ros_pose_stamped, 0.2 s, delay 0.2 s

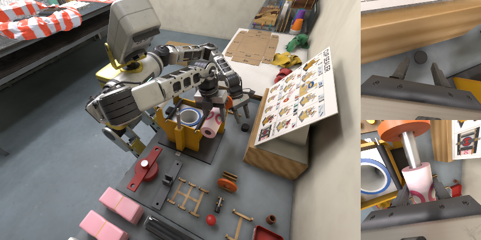R 452 -33 236, 28 1 -96, 96 0 28, 57. L 548 182 60, 51 -29 -81, -50 -87 1, 56. Base. Camera 565 -502 749, -34 58 -74, 89 46 -5
right_pose: {position: {x: 0.4523, y: -0.0330, z: 0.2360}, orientation: {x: 0.699, y: 0.701, z: 0.101, w: 0.098}}
right_gripper: {position: 0.0574}
left_pose: {position: {x: 0.5477, y: 0.1817, z: 0.0602}, orientation: {x: 0.920, y: -0.243, z: 0.297, w: 0.082}}
left_gripper: {position: 0.0557}
base: {forward: 0.0000, left: 0.0000, turn_left: 0.000}

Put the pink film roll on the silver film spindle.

right_pose: {position: {x: 0.4520, y: 0.0154, z: 0.2372}, orientation: {x: 0.699, y: 0.701, z: 0.103, w: 0.098}}
right_gripper: {position: 0.0514}
left_pose: {position: {x: 0.5477, y: 0.1817, z: 0.0607}, orientation: {x: 0.920, y: -0.243, z: 0.297, w: 0.082}}
